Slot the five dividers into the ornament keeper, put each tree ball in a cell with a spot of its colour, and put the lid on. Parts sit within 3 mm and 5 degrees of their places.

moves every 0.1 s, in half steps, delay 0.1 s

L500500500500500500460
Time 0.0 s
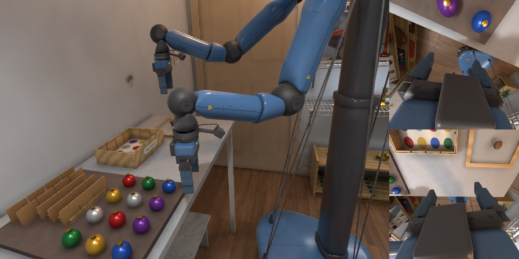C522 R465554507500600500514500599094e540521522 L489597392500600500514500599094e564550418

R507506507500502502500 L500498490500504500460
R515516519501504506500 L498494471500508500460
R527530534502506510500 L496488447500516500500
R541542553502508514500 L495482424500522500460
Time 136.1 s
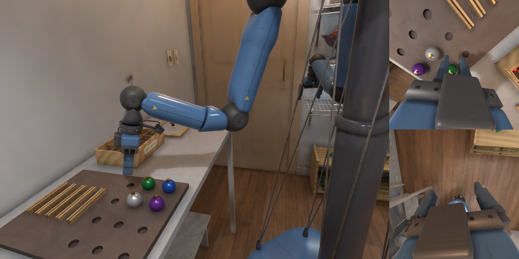C522 R659601586503594534600500491094e650569490 L440595407475597493473500596026e527565430

L522508447500488502500
L512514472498494500500
L506510489
L501504496
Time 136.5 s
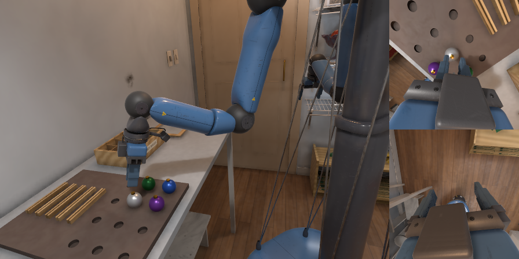C522 R659601586503594534600500491094e650569490 L445596395475596490464500593026e531565428

hold
hold
L498508500
L498520498500500502500
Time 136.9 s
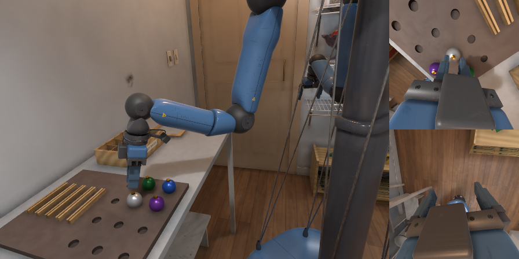C522 R659602586503594534600500491094e650569490 L445597395475596490464501593026e531565428

L498528498
L498530498
L500524500
L500514500
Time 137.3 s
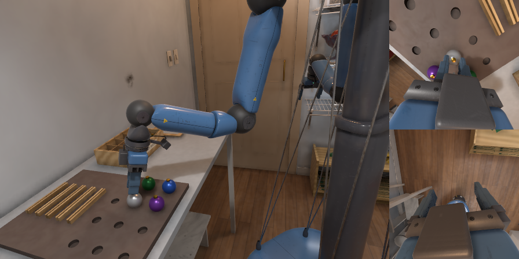C522 R659602586503594534600500491094e650569490 L445602394474596490464500593026e532566429

L500506500
hold
hold
L500500500502500500483
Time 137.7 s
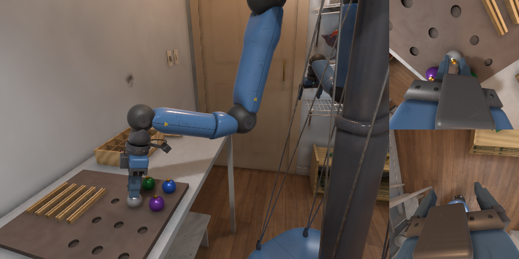C522 R659601586503594534600500491094e650569490 L445605394474596490464500593026e532566429

hold
hold
L500498500
hold
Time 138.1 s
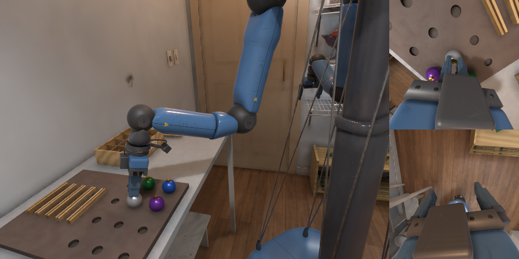C522 R659601586503594534600500491094e650569490 L445604394474596490464500593011e532566429

hold
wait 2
L500482500
L500460500
L499436504
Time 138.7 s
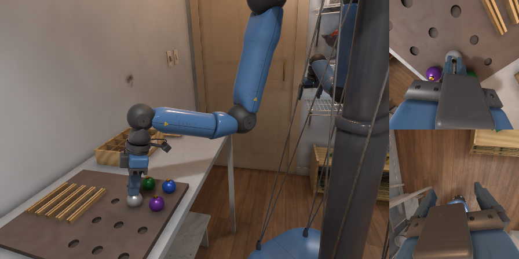C522 R659601586503594534600500491094e650569490 L445602394474596490464500593011e531566428

L496422514500502500500
L485432544500508500500
L476454575500516500500
L470478591500520500500
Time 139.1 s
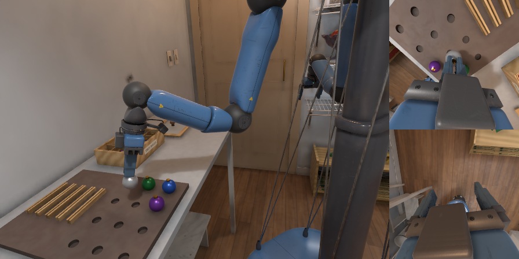C522 R659601586503594534600500491094e650569490 L443587401473596491468500595011e527564429

L469494598500520500500
L468500600500520500500
L469500598500520500500
L469500596500522500500
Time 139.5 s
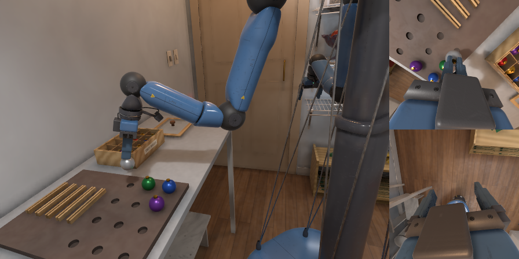C522 R659602587503594534600500491094e650569490 L435586423473596495483500599011e523563434

L469500598502522500500
L469498598502520498500
L469498598500520500500
L469500598500522500500
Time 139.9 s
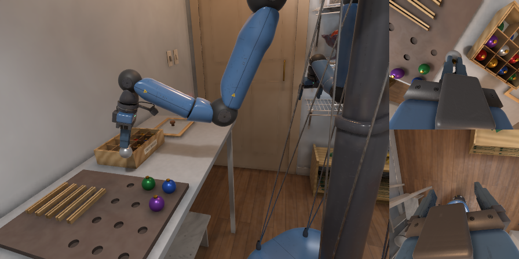C522 R659601586503594534600500491094e650569490 L429586442473596499497500600011e518561439

L468500600502522500500
L469498598502520500500
L469498598500520500500
L469498598500522500500
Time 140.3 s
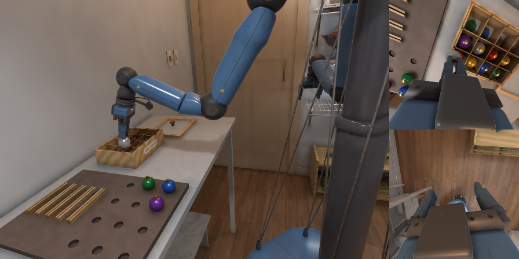C522 R659602586503594534600500491094e650569490 L421586464473596503513500599011e510557446

L469498598502522500500
L471498599502520500500
L469498596500520500500
L470498592500520500500
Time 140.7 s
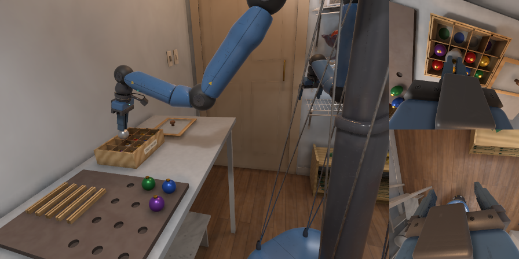C522 R659602586503594534600500491094e650569490 L414586486474596508529500596011e502550455

L473500583500518502500
L481506560502512502500
L491512533502508500500
L496508512
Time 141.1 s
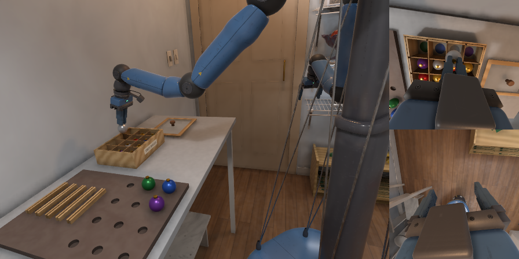C522 R659602587503594534600500491094e650569490 L408587504475596511542500591011e494541465

hold
hold
hold
L498516498500500502500
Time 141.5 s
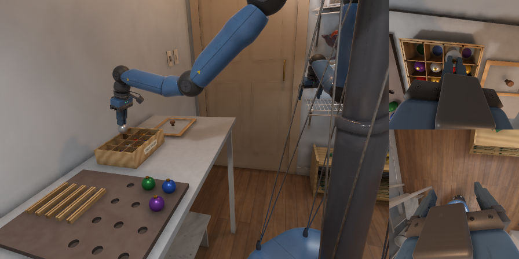C522 R659601586503594534600500491094e650569490 L408587505476596512543500590011e494541465

L496534497
L498548498500500502500
L500554498
L502552498
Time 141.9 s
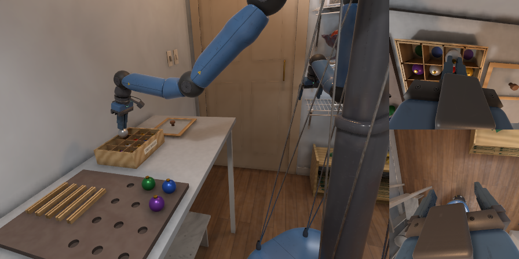C522 R659602587503594534600500491094e650569490 L407596505474596511543501590011e495542464

L500544500
L500530500
L500516500502500500507
L500508500
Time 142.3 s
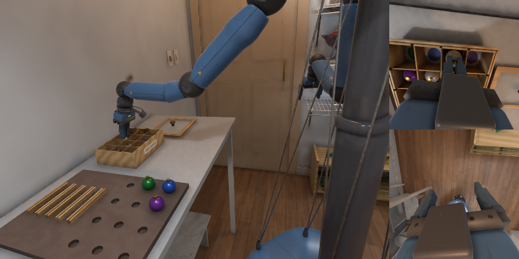C522 R659602586503594534600500491094e650569490 L407604505474596511543501590011e495542464

hold
hold
hold
hold
L502480498
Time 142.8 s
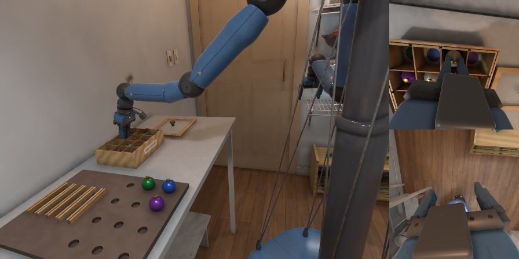C522 R659602586503594534600500491094e650569490 L407605505474596512543500590018e495542464

L503462496
L509448479500496500500
L521444457498490500508
L533464432498486500500
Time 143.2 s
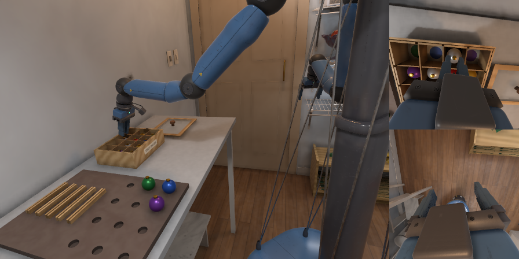C522 R659602587503594534600500491094e650569490 L409596502474596511541500591018e498546462

L542488413500482500500
L545502404500480500500
L545504402500480498500
L545504402500480498500
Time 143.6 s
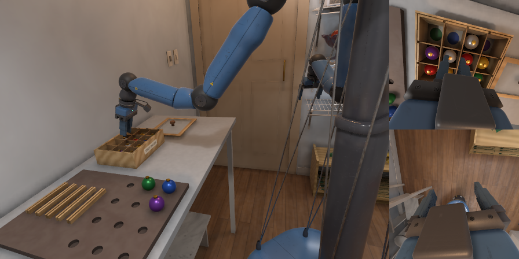C522 R659601586503594534600500491094e650569490 L418593483472596508528500596026e509556452

L545502404498480500500
L547502404498480500500
L547504404500478498500
L545504404500480498500
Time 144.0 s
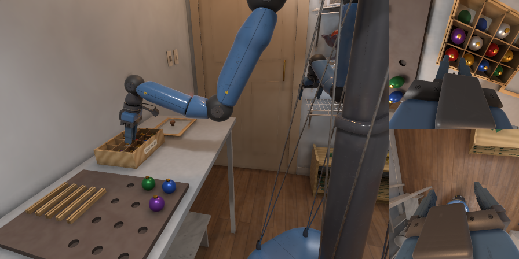C522 R659601586503594534600500491094e650569490 L427594465472596504515500599026e518561445

L545504404498480500500
L545502404498480500500
L547502406500480498500
L545502406500480498500
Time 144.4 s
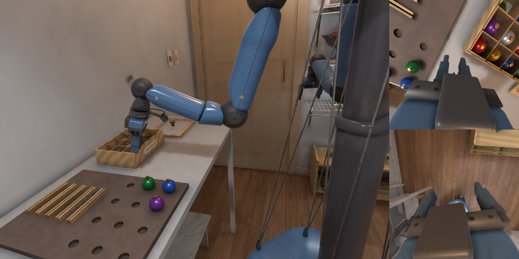C522 R659601586503594534600500491094e650569490 L439594441472596500498500600026e531566438

L545504406498480500500
L544502410498482500500
L539502419498482500500
L527510441500486500500
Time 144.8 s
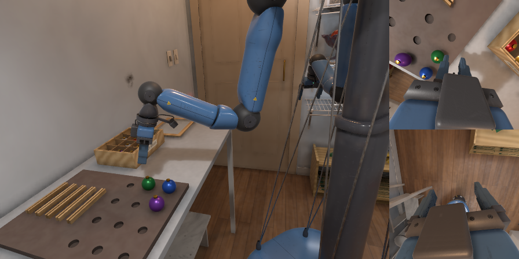C522 R659602586503594534600500491094e650569490 L448595423473596496485500599026e538567435

L515516468
L506510487498498498500
hold
hold
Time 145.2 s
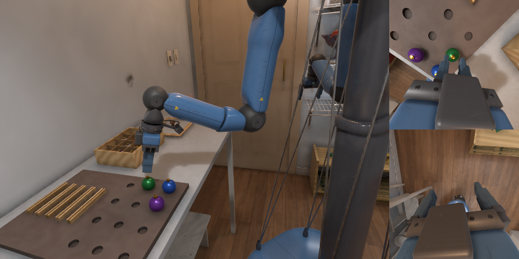C522 R659601586503594534600500491094e650569490 L453597414474596494479500598026e541568434

hold
L498510498500500502500
L499522496
L498528498
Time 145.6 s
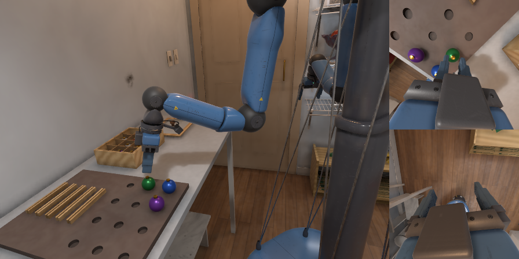C522 R659602586503594534600500491094e650569490 L452598414473596494478500598026e541568434

L498530498
L498524500500500502500
L498514500
L500506500
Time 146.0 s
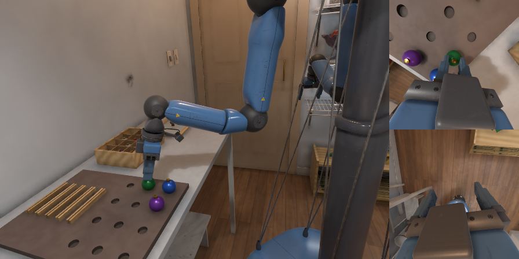C522 R659601586503594534600500491094e650569490 L452604414473596494478500598026e543568435

hold
hold
L500500500500500500483
hold
hold
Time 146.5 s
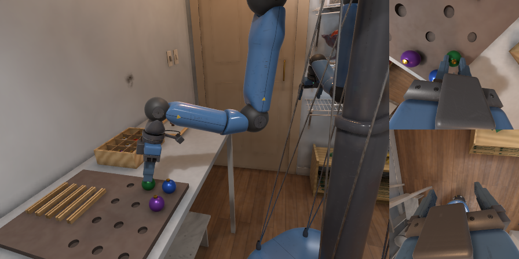C522 R659602586503594534600500491094e650569490 L452605414472596494478500598026e544568435

L500498500
hold
hold
hold
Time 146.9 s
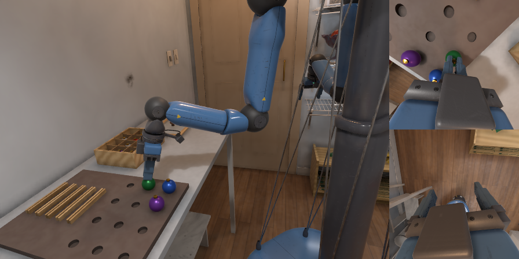C522 R659602586503594534600500491094e650569490 L452604414472596494478500598011e543568435

hold
L500484500
L500462500
L495434503
L488420512500502500500
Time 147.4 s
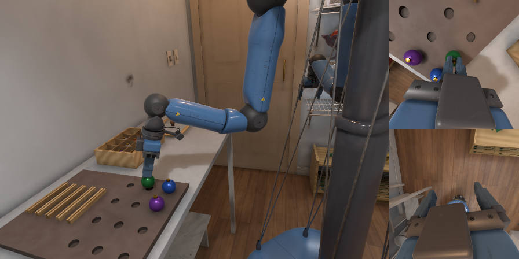C522 R659602586503594534600500491094e650569490 L452601414472596494478500598011e543568435

L470432536500508500500
L450456559500514498500
L438478574500516498500
L431494581500516500500
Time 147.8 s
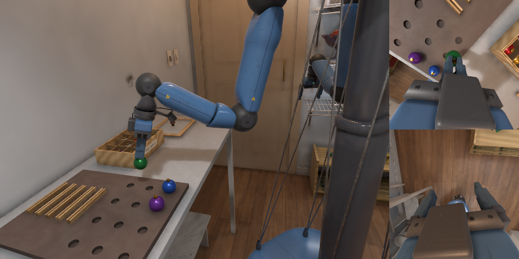C522 R660601586503594534600500491094e650569490 L444586423472596496486500599011e529565435

L431500582502516500500
L433498581502518500500
L433498579500518500500
L433498579500518502500
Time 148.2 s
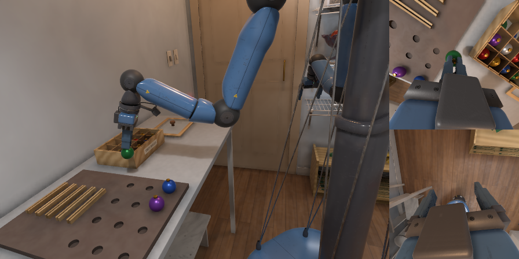C522 R659601587503594534600500491094e650569490 L430586439473596499497500600011e519562438

L433500581502518502500
L433500581502518500500
L433498581500516500500
L433498579500516502500
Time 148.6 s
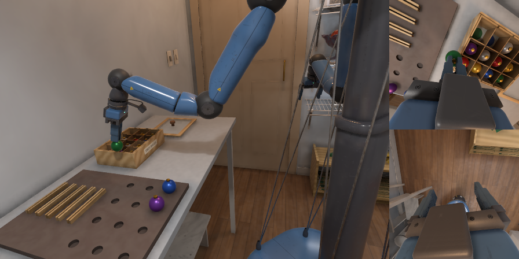C522 R659602586503594534600500491094e650569490 L415586457473596503510500599011e506555444

L436500575502516502500
L443500568502516500500
L458506548500512500500
L476512527
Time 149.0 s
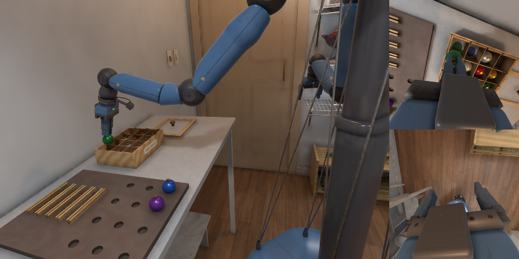C522 R659602587503594534600500491094e650569490 L400586475473596506523500597011e491542453

L491510509502502502500
L498502500
hold
L500500498500500500500
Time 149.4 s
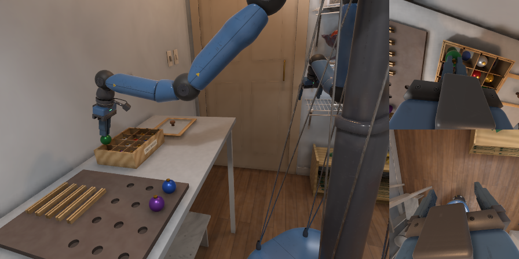C522 R659602587503594534600500491094e650569490 L398588477473596507525500597011e490541453

hold
L500502500
L498514498
L499532496
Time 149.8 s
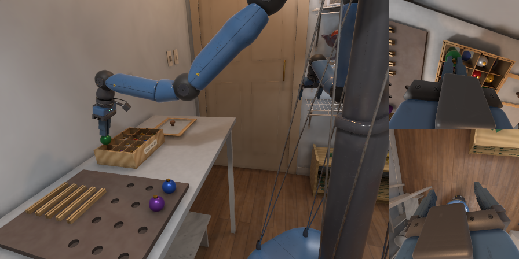C522 R659602586503594534600500491094e650569490 L397588477473596507525500597011e490541453

L499546496
L500554498
L500552500
L500546500
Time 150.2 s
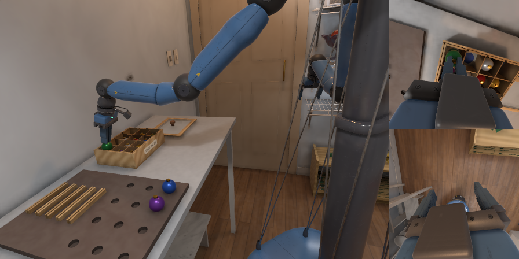C522 R659601586503594534600500491094e650569490 L397597476473596507525500597011e491541453

L500530500
L500518500500500500507
hold
hold
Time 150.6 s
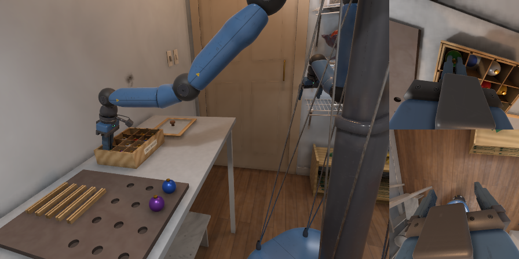C522 R659602586503594534600500491094e650569490 L397605476473596507525500597011e490541453

hold
hold
hold
L502482500
L503462496
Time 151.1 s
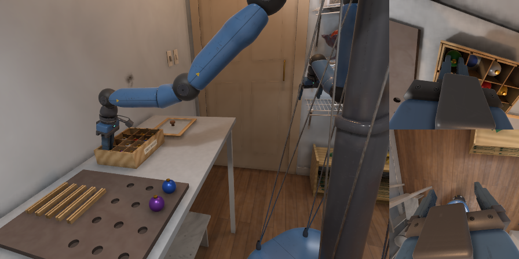C522 R659602586503594534600500491094e650569490 L397605476473596507525500597018e490541453

L513448484500496500500
L526444463500490500508
L543462442500486500500
L556488424500482500500
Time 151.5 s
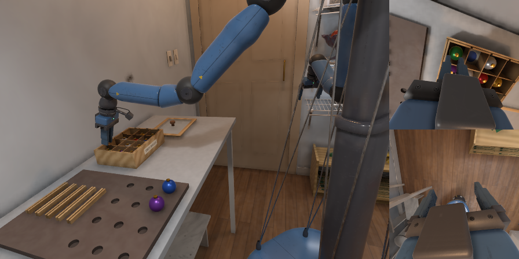C522 R659602587503594534600500491094e650569490 L400595473473596506521500598018e494545451

L562502414500480500500
L560504412500480500500
L560504414500480498500
L562504414498478498500
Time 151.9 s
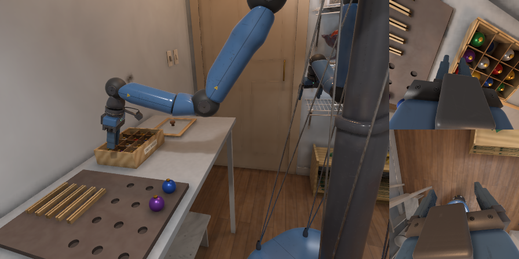C522 R659601586503594534600500491094e650569490 L415593453472596502506500600026e510557442

L562504414498478498500
L561504416500480500500
L561502416500480500500
L562502414498480498500
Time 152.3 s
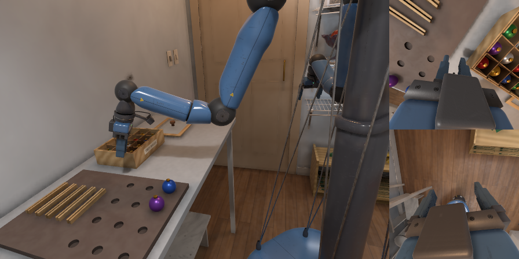C522 R659602587503594534600500491094e650569490 L427594437472596498492500600026e519562437

L559502416498480498500
L561502416500480500500
L561502416500480500500
L559502416498480498500
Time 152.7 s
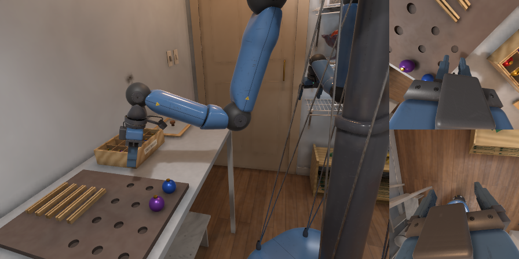C522 R659601586503594534600500491094e650569490 L441594418473596494476500597026e531566434

L559502416498480498500
L559502416500480500500
L557502420500480500500
L551502429498482500500
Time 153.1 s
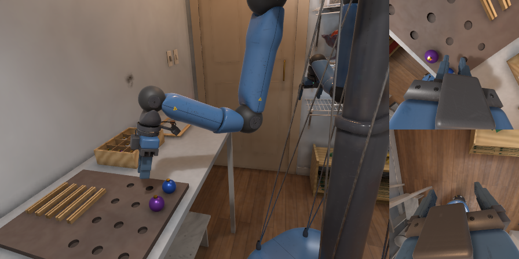C522 R659602586503594534600500491094e650569490 L454595400475596490462499593026e539567432

L538510451498488500500
L520514473498492500500
L508510489
hold
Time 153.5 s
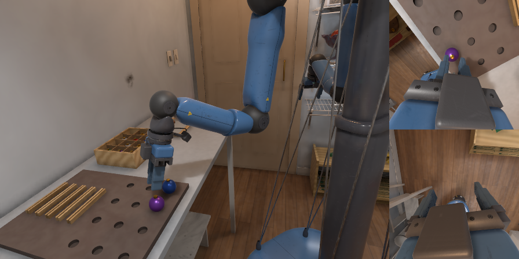C522 R659601586503594534600500491094e650569490 L463597388476596487452500588026e543568432

hold
hold
L498510498
L499522496
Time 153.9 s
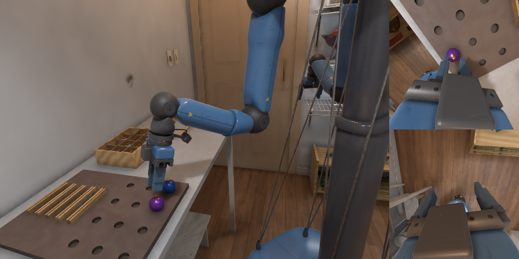C522 R659602586503594534600500491094e650569490 L463597388476596487452500588026e543568432

L498530498
L496530497
L498524498
L500514500
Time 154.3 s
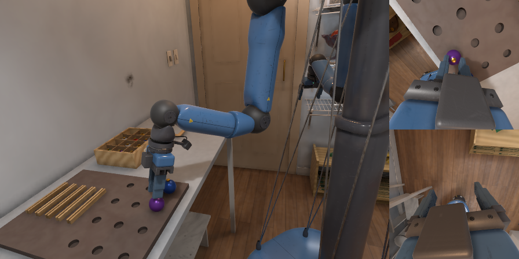C522 R659602586503594534600500491094e650569490 L463603388476596487452500588026e544568432

L500506500
hold
hold
L500498500502500500483
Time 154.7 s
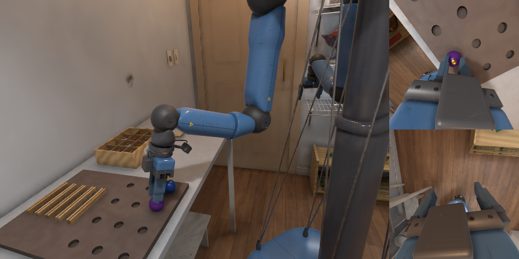C522 R659602586503594534600500491094e650569490 L463605387476596487452500588026e545568432

hold
L500500500
hold
hold
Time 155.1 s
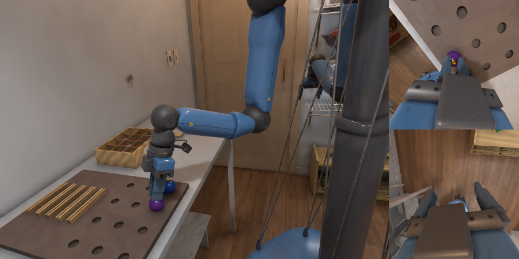C522 R659601586503594534600500491094e650569490 L462604388476596487452500588012e544568432

hold
hold
hold
L500484500
L500462500
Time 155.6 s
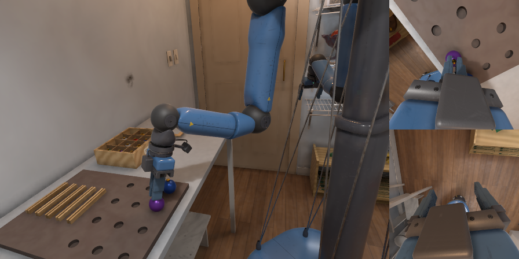C522 R659602586503594534600500491094e650569490 L463604388476596487452500588011e544568432

L499436504
L496420516500504500500
L485432544500510500500
L473456573500516500500
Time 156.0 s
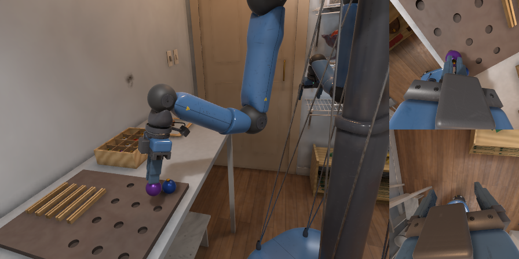C522 R659601586503594534600500491094e650569490 L462590390475596488454500589011e541568431

L466480590500520500500
L465494598500522500500
L465498598500522498500
L465500598500522498500
